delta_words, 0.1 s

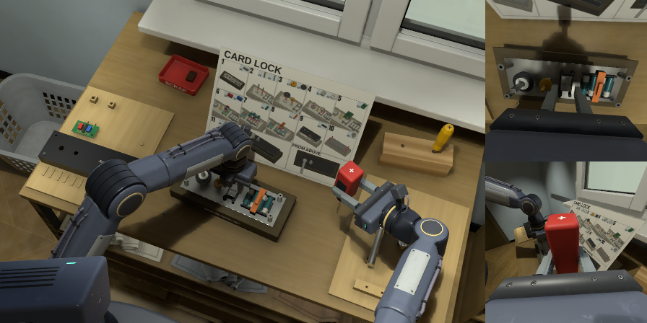R 240 1131 577, -63 31 71, 74 -1 67, 42. L -14 1319 672, 0 100 1, 90 0 -43, 32. Base. Camera 1413, 1 87 49, 100 -1 0

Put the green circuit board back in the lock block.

R up 1 tipaway 0 close 10 L left 21 up 35 away 11 tipaway 0 open 40
